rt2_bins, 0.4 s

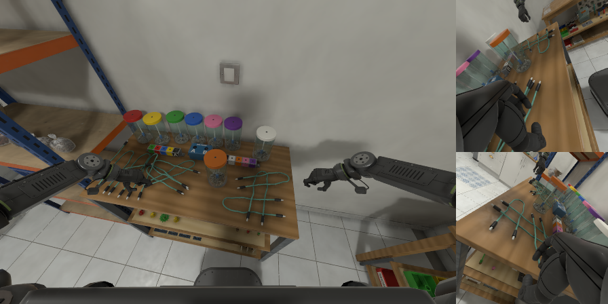R 438 -358 90, -9 4 -99, 34 94 0, 15, tips 14 20 90, 14 59 91, 5 36 63, -8 34 56, -18 33 50. L 437 361 91, -9 -3 -100, -35 94 0, 15, tips 14 -20 90, 14 -59 91, 6 -36 62, -8 -34 55, -18 -33 50. Base. Head 0 49. Camera 134 -3 672, 66 0 -75, 0 -100 0

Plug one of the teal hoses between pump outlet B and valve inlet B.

0 128 128 128 128 128 128 206 128 128 128 128 128 128 128 128 128 128 128 128 128 128 128 128 128 128 128 128 128 207 128 128 128 128 128 128 128 128 128 128 128 128 128 128 128 144 114 141 128 128
